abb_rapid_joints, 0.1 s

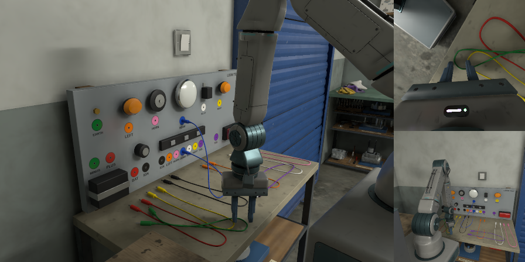R joints -15 42 -2 134 24 4 33, 398 79 22, 0 0 -100, 69 72 0, 30. Torso joints 566. Base. Camera 8 620 453, 69 -67 -29, -69 -72 0
MoveAbsJ [-15.1,42.3,-2.2,133.7,24.3,4.1,33.0], vmax, fine, tool0;
g_MoveTo 30.1;
Set_torso [565.7];
Set_base [0.0,0.0,0.0];

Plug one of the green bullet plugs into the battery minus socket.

MoveAbsJ [-21.3,38.3,-7.1,133.8,22.6,7.3,33.0], vmax, fine, tool0;
g_MoveTo 26.5;
Set_base [-0.1,0.0,0.0];
